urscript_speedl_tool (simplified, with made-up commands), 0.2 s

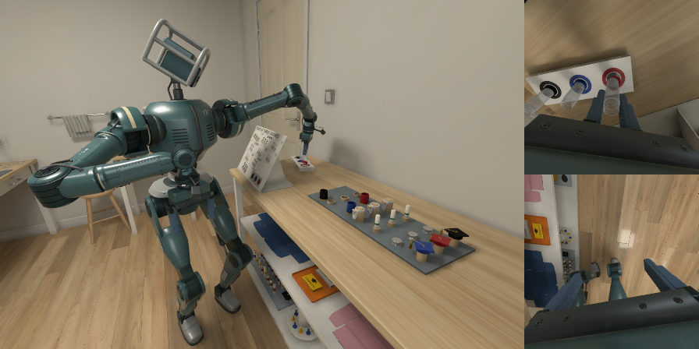R -223 376 624, 0 100 0, -73 0 -69, 110. L 242 376 1382, -12 99 4, -35 0 -94, 25. Base. Camera 484, -2 34 94, 100 5 0

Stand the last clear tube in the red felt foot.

right: speedl(in_tool([0.000, 0.000, 0.000, 0.00, 0.00, 0.00]), a=5)
right: rq_move(0)
left: speedl(in_tool([-0.001, 0.005, 0.003, 0.10, 0.04, -0.01]), a=5)
left: rq_move(212)
set_base([0.000, 0.000, 0.00])
